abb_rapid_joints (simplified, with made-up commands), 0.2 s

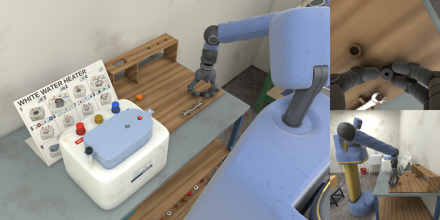R joints 103 65 -124 106 -66 -1 -104, 660 -511 16, 0 1 -100, -60 -80 -1, 24, tips 0 -23 159, 15 23 160, -15 23 160. Torso joints 706. Base. Camera -84 528 1113, 50 -52 -70, -67 -74 7
MoveAbsJ [102.7,65.0,-124.4,106.2,-66.3,-1.3,-103.8], v10, fine, tool0;
g_MoveTo 23.6;
Set_thumb [0.0,-23.4,158.5];
Set_index [15.2,22.7,160.2];
Set_middle [-15.2,22.7,160.3];
Set_torso [706.3];
Set_base [0.0,0.0,0.0];

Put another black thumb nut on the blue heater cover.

g_MoveTo 16.6;
Set_thumb [0.0,-21.0,158.5];
Set_index [15.2,17.7,160.2];
Set_middle [-15.2,17.7,160.3];
